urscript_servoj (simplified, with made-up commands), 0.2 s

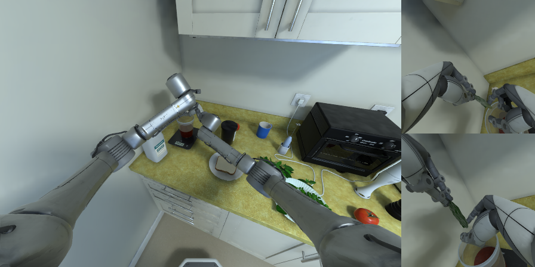R joints 50 9 -41 62 0 -17 106, 851 100 214, 33 87 -37, 94 -26 23, 15, tips 15 29 134, 17 72 135, 7 47 80, -11 44 72. L joints 61 23 -41 83 4 -81 58, 843 111 306, 40 11 -91, -90 -14 -41, 0, tips 17 -43 135, 26 -52 135, 7 -48 68, -12 -47 60. Torso joints 859. Base. Head 0 41. Camera 142 1 655, 75 0 -66, 0 -100 0
right: servoj([0.8807, 0.1639, -0.7157, 1.0887, -0.0011, -0.2965, 1.8571])
right: rq_move(219)
right: set_thumb([0.015, 0.029, 0.134])
right: set_index([0.017, 0.072, 0.135])
right: set_middle([0.007, 0.047, 0.080])
right: set_ring([-0.011, 0.044, 0.072])
left: servoj([1.0713, 0.3969, -0.7141, 1.4518, 0.0763, -1.4209, 1.0105])
left: rq_move(255)
left: set_thumb([0.017, -0.043, 0.135])
left: set_index([0.026, -0.052, 0.135])
left: set_middle([0.007, -0.048, 0.068])
left: set_ring([-0.012, -0.047, 0.060])
set_torso([0.859])
set_base([0.000, 0.000, 0.0000])
set_head([0.0015, 0.7206])

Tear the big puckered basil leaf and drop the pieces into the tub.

right: set_index([0.016, 0.072, 0.135])
right: set_middle([0.007, 0.048, 0.080])
left: servoj([1.0724, 0.3955, -0.7148, 1.4485, 0.0759, -1.4193, 1.0109])
left: rq_move(254)
left: set_thumb([0.019, -0.058, 0.129])
left: set_index([0.021, -0.039, 0.129])
left: set_middle([0.007, -0.048, 0.067])
set_base([0.000, 0.000, -0.0001])
